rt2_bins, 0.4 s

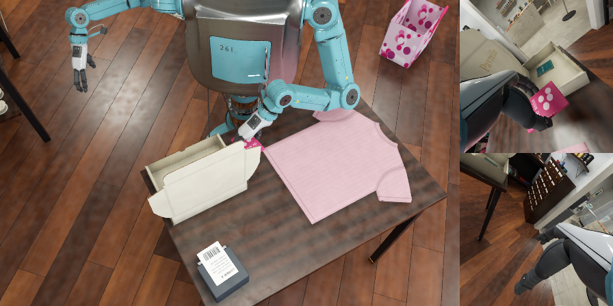R 140 -577 121, 0 0 -100, 100 0 0, 96, tips 15 -12 123, 21 106 124, 4 106 125. L 357 59 134, 0 -1 -100, -72 69 -1, 64, tips 15 -8 125, 21 -87 126, 4 -88 125. Base. Camera 1115 142 1334, -51 -10 -86, -15 99 -2

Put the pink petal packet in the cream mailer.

0 128 128 128 128 128 128 0 128 128 128 128 128 128 128 128 128 154 81 127 128 127 115 123 128 128 128 128 128 128 128 128 128 128 128 128
